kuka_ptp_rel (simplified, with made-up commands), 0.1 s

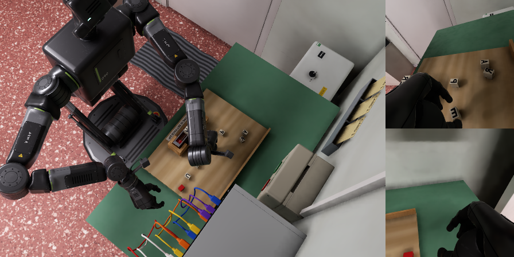R joints 113 66 -121 121 -138 54 -57, 518 -263 940, 31 43 -85, 81 -59 0, 19, tips 15 23 124, 15 71 126, 6 43 74, -10 40 66, -22 39 60. L joints 87 -13 -97 35 71 -115 170, 558 43 868, 21 13 -97, 51 -86 0, 19, tips 15 -23 125, 15 -71 126, 6 -43 74, -10 -40 66, -22 -39 60. Torso joints 264. Base. Camera 724 -405 2246, -19 31 -93, 80 60 3

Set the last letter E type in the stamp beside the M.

R: GRIP(19.3)
L: PTP_REL {A1 -0.51, A2 0.40, A3 0.01, A4 0.76, A5 -0.17, A6 0.20, A7 0.58}
L: GRIP(19.3)
